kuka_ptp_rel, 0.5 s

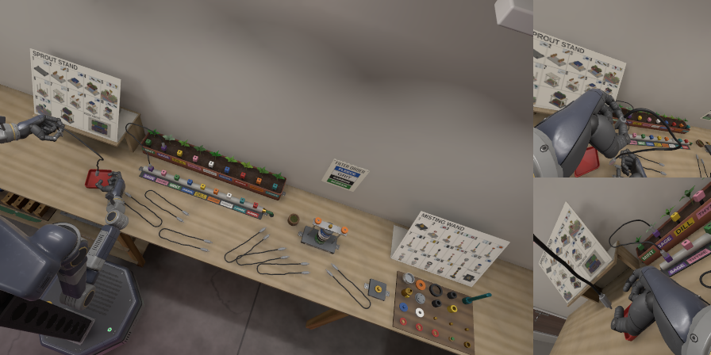R joints 7 -13 -8 110 65 -40 24, 454 -30 170, 26 96 -12, 95 -27 -12, 18, tips 17 24 107, 17 70 108, 6 44 74, -10 40 66, -21 39 60. L joints 37 67 -41 126 55 -87 96, 454 49 437, 22 -82 -52, -97 -25 -1, 2, tips 17 -34 106, 19 -56 108, 7 -45 62, -10 -43 56, -22 -42 51. Torso joints 567. Base. Camera -73 -760 1471, 53 4 -85, 30 -94 15

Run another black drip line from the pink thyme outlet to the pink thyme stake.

R: PTP_REL {A1 -1.96, A2 10.30, A3 -2.76, A4 6.49, A5 -24.28, A6 -19.16, A7 27.63}
R: GRIP(17.7)
L: PTP_REL {A1 0.00, A2 0.03, A3 0.02, A4 0.05, A5 0.02, A6 -0.04, A7 0.05}
L: GRIP(0.4)
